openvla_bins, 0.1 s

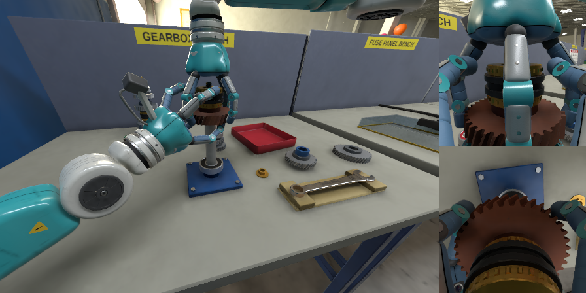R -22 -71 320, 0 89 45, 79 28 -55, 94, tips 0 -55 124, 54 0 123, 0 52 123, -53 0 123. L -32 -82 304, 60 -60 53, 43 -31 -84, 85, tips 0 51 123, 51 0 123, 0 -48 123, -48 0 123. Base. Camera 259, 0 -89 -46

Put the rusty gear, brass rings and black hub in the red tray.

128 128 128 128 128 128 155 128 128 128 128 128 128 128 128 128 128 128 128 128 128 128 128 128 128 144 128 128 128 128 128 128 128 126 128 126 128 128 128 128 128
